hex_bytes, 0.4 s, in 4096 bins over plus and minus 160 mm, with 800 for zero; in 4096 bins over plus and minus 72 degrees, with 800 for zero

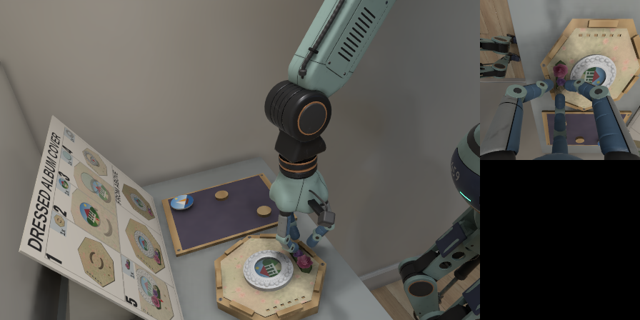R 63 471 496, 0 100 0, -98 0 19, 20, tips 0 -20 147, 15 9 146, -14 8 147. Base. Camera 539, -5 51 86, 100 9 0

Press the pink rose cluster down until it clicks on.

7917565AB800800800A5B8007DF7FD81C80F7FD7E180C7F7800800800
